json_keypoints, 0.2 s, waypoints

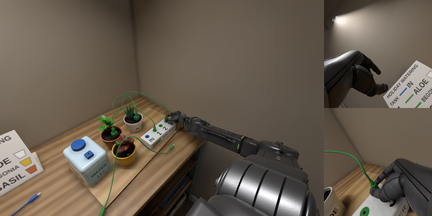R 517 -521 88, 80 44 -40, 48 -88 0, 2, tips 14 29 104, 13 50 105, 5 38 52, -8 36 47, -18 35 43. L 532 211 251, 85 -4 -53, -52 20 -83, 14, tips 13 -21 105, 13 -58 105, 6 -37 62, -8 -33 55, -18 -34 49. Base. Head -46 37. Camera 112 -63 623, 55 -57 -61, -72 -70 0
{"right": {"points": [420.3, -573.9, 135.6, 511.2, -510.8, 88.0, 522.1, -530.5, 87.9], "thumb": [13.7, 28.9, 103.7], "index": [13.1, 49.6, 105.1], "middle": [5.1, 38.4, 52.1], "ring": [-8.1, 36.0, 46.5], "little": [-18.4, 35.3, 42.8]}, "left": {"points": [430.0, 215.5, 315.0, 522.7, 214.2, 236.8, 540.4, 207.4, 265.5], "thumb": [12.9, -20.7, 104.7], "index": [12.8, -58.3, 105.3], "middle": [5.7, -37.0, 61.7], "ring": [-8.3, -33.4, 55.3], "little": [-18.3, -33.6, 49.3]}, "base": [0.0, 0.0, 0.000], "head": [-0.802, 0.652]}

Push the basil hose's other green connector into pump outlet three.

{"right": {"points": [419.3, -574.1, 134.5, 510.8, -512.1, 86.8, 520.4, -529.6, 86.7], "thumb": [15.3, 53.4, 92.7], "index": [17.8, 24.6, 93.2], "middle": [5.1, 38.4, 52.0], "ring": [-8.2, 36.1, 46.3], "little": [-18.2, 35.4, 42.9]}, "left": {"points": [430.1, 215.0, 315.3, 522.6, 213.9, 237.0, 540.4, 207.0, 265.7], "thumb": [12.9, -20.5, 104.8], "index": [12.5, -58.8, 105.7], "middle": [5.6, -37.2, 61.2], "ring": [-8.3, -33.2, 55.0], "little": [-18.1, -33.6, 49.2]}, "base": [-0.1, 0.0, 0.000]}
